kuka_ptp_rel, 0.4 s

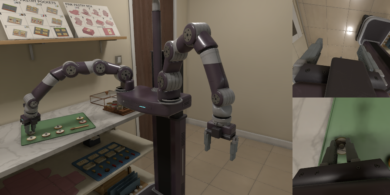R joints 22 70 7 54 -33 40 -99, 577 -481 31, 7 -41 -91, -98 -19 1, 25. L joints 72 20 32 100 0 27 -72, 174 528 97, 0 0 -100, 0 -100 0, 94. Torso joints 765. Base. Camera 885 858 542, -67 -69 -27, -71 71 -4

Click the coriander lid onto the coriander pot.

R: PTP_REL {A1 0.02, A2 -1.23, A3 0.12, A4 0.91, A5 0.10, A6 0.18, A7 -0.16}
R: GRIP(0.0)
L: PTP_REL {A1 0.04, A2 0.02, A3 0.01, A4 -0.01, A5 0.03, A6 -0.01, A7 -0.07}
